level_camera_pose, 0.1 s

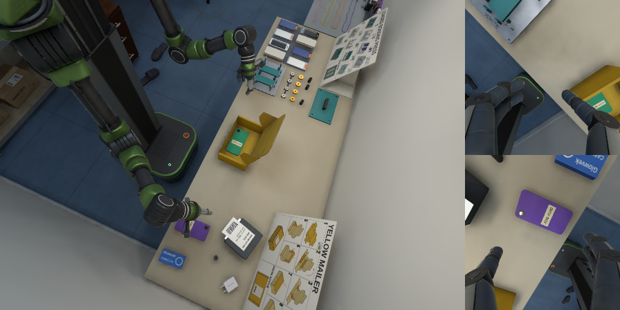R -92 920 95, 0 100 0, -99 1 -12, 126, tips 0 -73 145, 12 72 147, -12 72 147. L 126 885 698, 0 100 0, 35 0 -94, 60, tips 0 39 146, 12 -38 147, -12 -38 147. Base. Camera 1887, 7 93 36, 100 -8 0
R477730274500600500401501488126t500500500i500500500m500500500 L532721425500600500535500406060t500500500i500500500m500500500 B500500500

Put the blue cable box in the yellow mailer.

R469731257500600499400500506126t500501500m500499500 Lt500499500
